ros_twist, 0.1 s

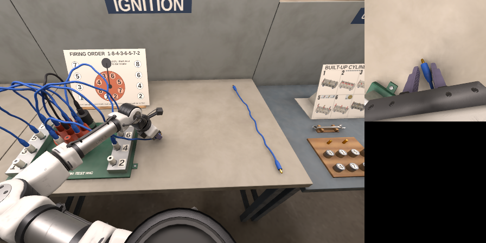R 735 102 23, 28 -30 -91, -74 -68 0, 28. Base. Head -2 47. Camera 250 -2 634, 68 -2 -73, -3 -100 0

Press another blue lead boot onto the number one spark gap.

twist: {linear: {x: 0.000, y: 0.000, z: 0.000}, angular: {x: 0.00, y: 0.00, z: 0.00}}
gripper: {position: 0.000}
cmd_vel: {linear: {x: 0.000, y: 0.000}, angular: {z: 0.00}}
head: {pan: 0.00, tilt: 0.00}
